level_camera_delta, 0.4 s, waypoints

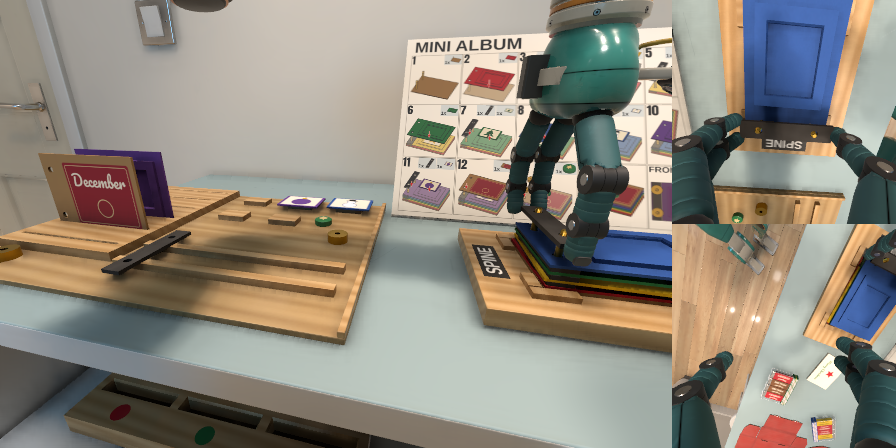R 327 -10 85, 0 100 0, -19 0 98, 113, tips 0 -66 145, 12 64 147, -12 65 147. L 194 94 264, 3 100 0, -22 1 -98, 95, tips 0 59 145, 12 -53 146, -12 -52 147. Base. Head 30 21. Camera 1020, 0 36 93, 100 0 0

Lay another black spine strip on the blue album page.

Rt500500500i500500500m500500500 L500504500500500500485t500490501i500508500m500507500 B500500500 E500500
